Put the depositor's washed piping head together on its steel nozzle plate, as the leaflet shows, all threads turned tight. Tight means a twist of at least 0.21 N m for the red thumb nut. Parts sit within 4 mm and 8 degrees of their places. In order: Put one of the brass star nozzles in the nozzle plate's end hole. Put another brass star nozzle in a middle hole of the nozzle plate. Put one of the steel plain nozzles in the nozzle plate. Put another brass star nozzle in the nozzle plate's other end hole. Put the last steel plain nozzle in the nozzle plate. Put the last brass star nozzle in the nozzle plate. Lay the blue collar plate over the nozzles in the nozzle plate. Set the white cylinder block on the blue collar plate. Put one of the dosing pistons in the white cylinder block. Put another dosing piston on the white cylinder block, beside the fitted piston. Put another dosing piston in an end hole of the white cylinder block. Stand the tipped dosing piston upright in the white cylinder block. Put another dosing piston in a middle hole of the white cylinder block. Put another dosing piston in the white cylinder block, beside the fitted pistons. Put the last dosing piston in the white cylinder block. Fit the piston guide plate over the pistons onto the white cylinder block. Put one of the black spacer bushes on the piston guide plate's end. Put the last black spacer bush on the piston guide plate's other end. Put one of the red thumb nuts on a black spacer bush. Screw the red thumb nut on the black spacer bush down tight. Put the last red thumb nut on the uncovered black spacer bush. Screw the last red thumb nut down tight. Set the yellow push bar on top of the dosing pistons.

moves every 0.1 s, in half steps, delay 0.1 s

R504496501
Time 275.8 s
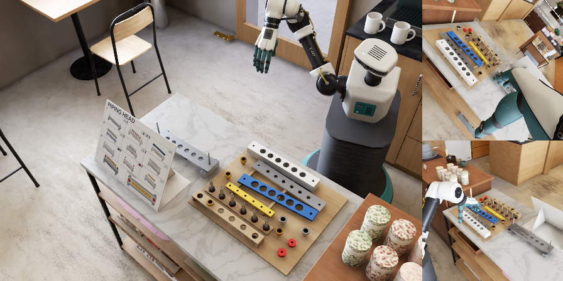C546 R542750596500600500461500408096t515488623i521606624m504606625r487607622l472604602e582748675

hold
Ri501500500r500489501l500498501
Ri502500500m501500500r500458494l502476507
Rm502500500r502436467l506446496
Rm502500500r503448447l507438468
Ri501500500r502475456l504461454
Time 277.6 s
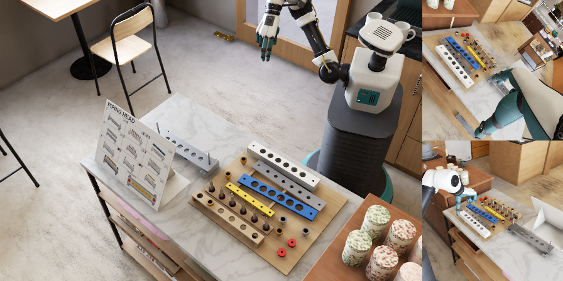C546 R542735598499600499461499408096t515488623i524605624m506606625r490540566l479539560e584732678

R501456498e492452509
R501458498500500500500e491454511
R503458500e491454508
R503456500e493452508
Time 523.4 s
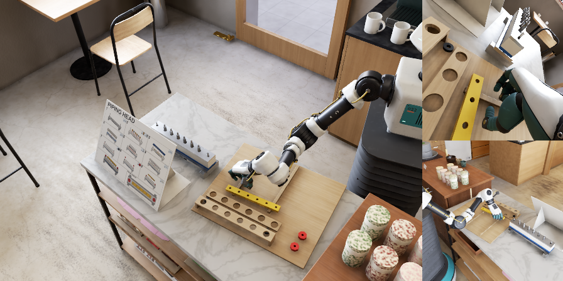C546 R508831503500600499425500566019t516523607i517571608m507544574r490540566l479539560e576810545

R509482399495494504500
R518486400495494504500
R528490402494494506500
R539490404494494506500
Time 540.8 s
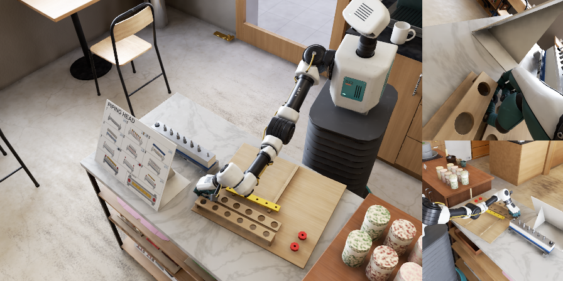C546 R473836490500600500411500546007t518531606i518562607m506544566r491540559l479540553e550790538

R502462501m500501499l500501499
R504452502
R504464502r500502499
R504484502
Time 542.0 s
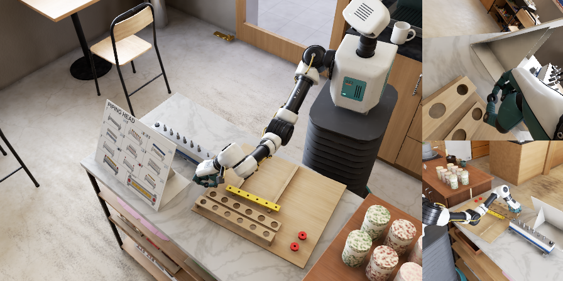C546 R474821496500600500403500523007t518531606i518562607m506545565r490542557l479541552e550799544

R505478536500460500500
R505476536500460500500
R505478536500462500500
R503478535500462500500
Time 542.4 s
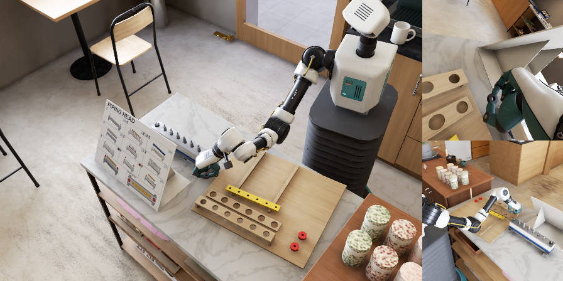C546 R474817504500600500400500494007t518531606i518562607m506545565r490542557l479541552e548807554

R503478535500460500500
R503476535500460500500
R505478536500460500500
R504478538500460500500
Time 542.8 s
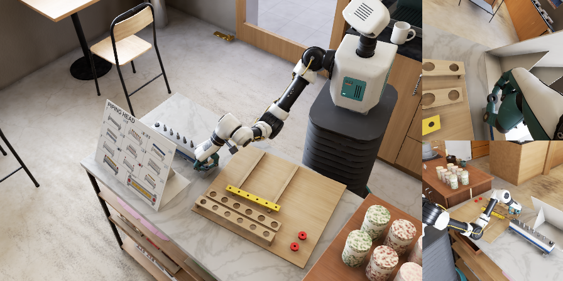C546 R474813511499600500406499466007t518531606i518562607m506545565r490542557l479541552e543810566

R504478538498462499500
R502478537498462499500
R503480535500460500500
R503480535500460500500
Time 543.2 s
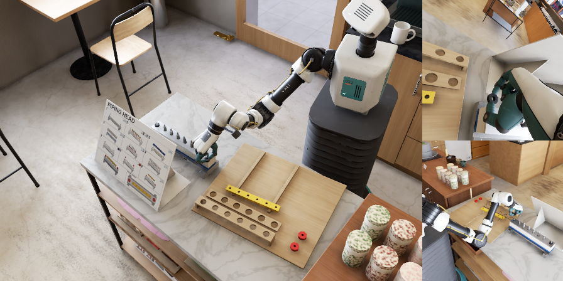C546 R474809518499600500419499441007t518531606i518562607m506545565r490542557l479541552e534809582

R505480536498460499500
R505482536498462499500
R504494529498468499500
R503504521498476499500
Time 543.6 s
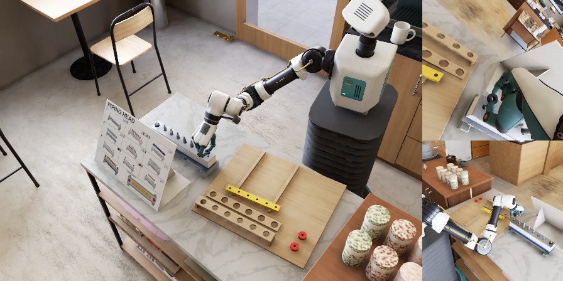C546 R475806526499600499439499421007t518531606i518562607m506545565r490542557l479541552e525802602

R503506512501488498500
hold
R503498499498500499500
hold
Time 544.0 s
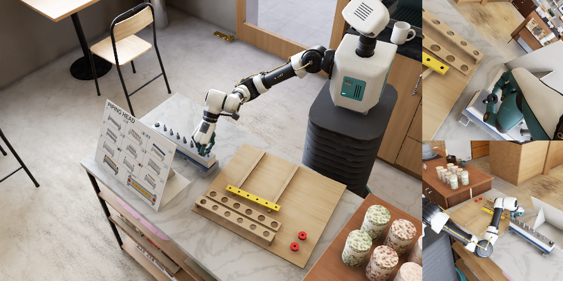C546 R475808528500600500446500416007t518531606i518562607m506545565r490542557l479541552e522797611

R502496501
hold
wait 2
R500498500
hold
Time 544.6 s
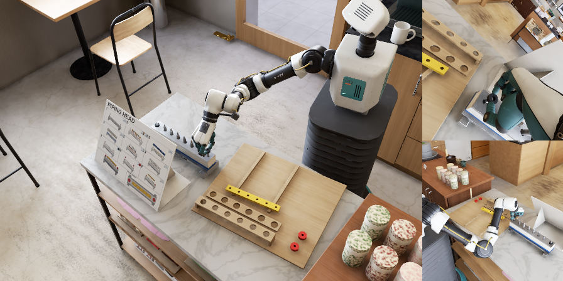C546 R475808528500600499446499416007t518531606i518562607m506545565r490542557l479541552e522796612

hold
hold
R503498499501500503500
R504500497
R504506497
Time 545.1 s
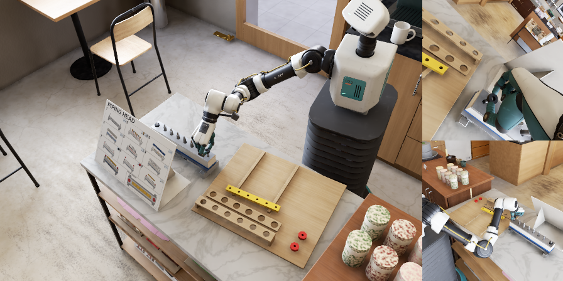C546 R474808528499600499446499416007t518531606i518562607m506545565r490542557l479541552e522797611

R502508501
R504512502
R504510502
R502506501
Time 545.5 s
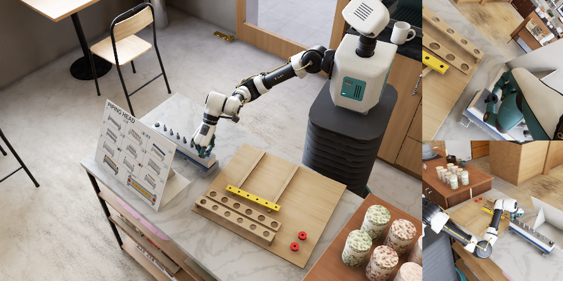C546 R475811527499600499446499416007t518531606i518562607m506545565r490542557l479541552e523798611

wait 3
R504496500
hold
R503504499
R503510499i500497499
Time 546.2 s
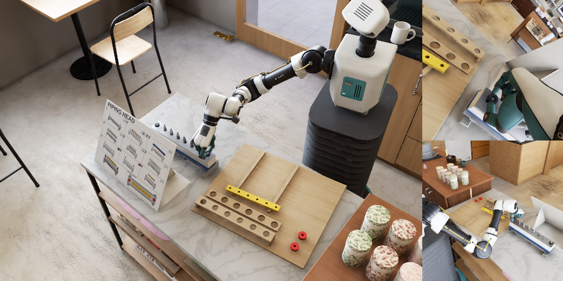C546 R475812527499600499446499416007t518531606i518562607m506545565r490542557l479541552e523799611

R502510501t500501500i500499500
R502506501t500499500i500501500
Rt500496500i500503500
Rt500494500i500505500
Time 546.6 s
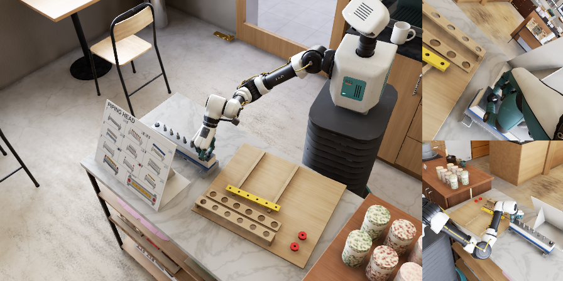C546 R474814527499600499446499416009t518530607i518563608m506545565r490542557l479541552e524800612

Rt499493501i499507500m500499504r500498503l500498502
Rt499497500i499505500m500499507r500497504l500499505
Ri499502500m500499507r500499506l500499505
Rm500500505
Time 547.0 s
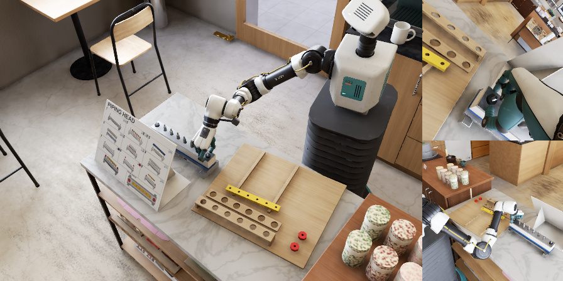C546 R474814527499600499446499416018t517524607i517570608m506544570r490540561l478539555e524800612

R512488490500496500500m500500503r500501503l501499502
R527474473500490500500r500500502l500500502
R539472457500486500500r500500502
R544482450500484500500l500500502
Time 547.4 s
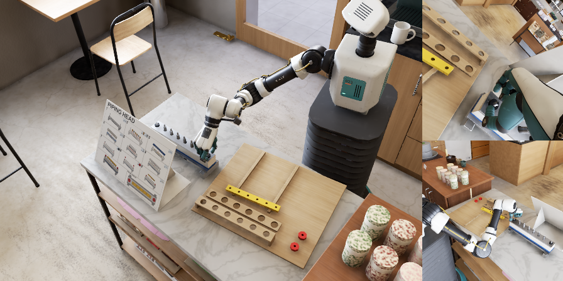C546 R478811524499600499450499414017t517524606i517570608m506544574r490541565l479539558e525801608

R535494461500488500500r500500501
R519496480500494500500
hold
hold
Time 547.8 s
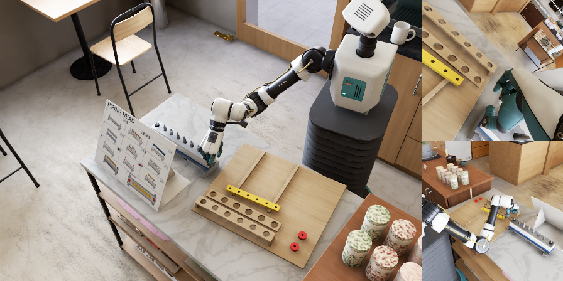C546 R483810517499600499456499410017t517524606i517570608m506544574r490540566l479539560e528806596

hold
hold
hold
Rt500498504i500504506m500500505
Rt501489513i501515514m499502521
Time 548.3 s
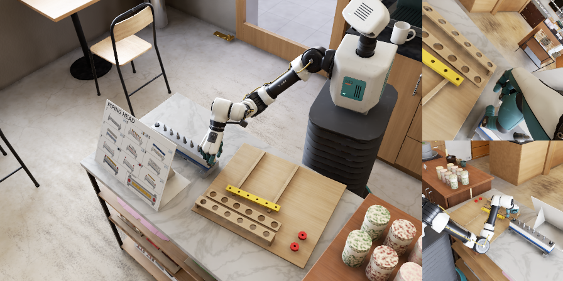C546 R483811517499600499456499410017t517524606i517570608m506544574r490540566l479539560e528806596

Rt502477517i502527516m499523542
Rt501469512i506527510m500555544
Rt500474504i506520502m501554529
Rt497486500m501538510
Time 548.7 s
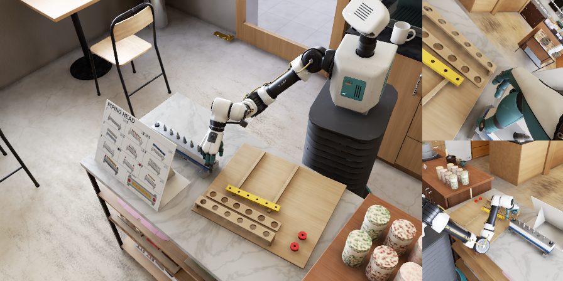C546 R483811517499600499456499410076t518497624i520600625m505578622r490540566l479539560e528806596

Rt497494499m501518500
hold
hold
hold
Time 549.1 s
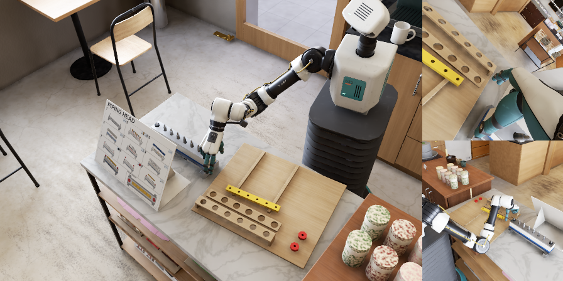C546 R483811517499600499456499410096t515488623i523605624m506606625r490540566l479539560e528806596

hold
R523498476502492501500t500514501i500487501m500490500
R544500450502482501500t500516501i500484501m500487500
R564500424500474500500t500515501i501486501m500487501
R572500417500472500500t500512500i501488500m500487500
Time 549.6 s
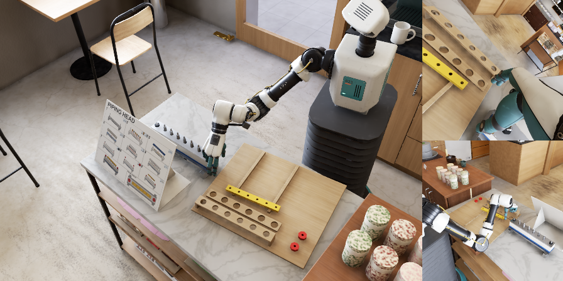C546 R487811512499600499461499408082t515499624i523594625m506598625r490540566l479539560e532809589

R577502411500472500500t500514500i500488500m500488500
R576504412500472500500t500512500i500489500m500488500
R576504412500470500500t500504500i500495500m500494500
R575506414500470500500t500502500i500497500m500495500
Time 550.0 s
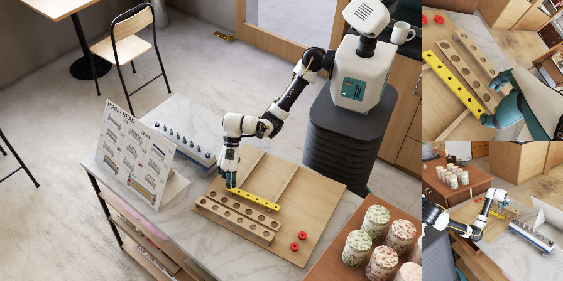C546 R502812494500600499481499402052t515514624i524579626m506583625r490540566l479539560e545812566

R573506413499470502500t499500500m500499500
R574508412499470502500t500505499i500496499m500497499r500500498l500501498
R574508412500472500500t500501500i500499500m500499500r500499500l501500500
R575508414500472500500t500505500i500497500m500496500r500500499l500500499
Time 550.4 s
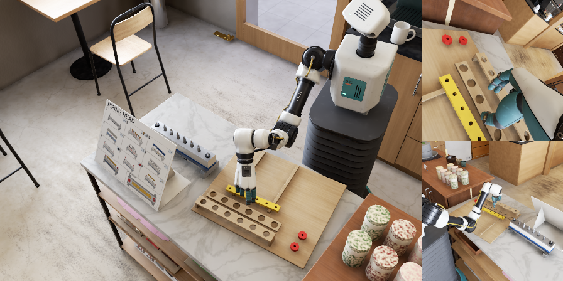C546 R517814476500600500503500400046t515516624i524576625m506579625r490541566l478539560e558809549

R575510414500472500500t500501500i500500501m500499500r500500501l500500501
R576510412500470500500t500499500i500501500m500499500
R573512413499472502500t500498500
R573512415497472501500
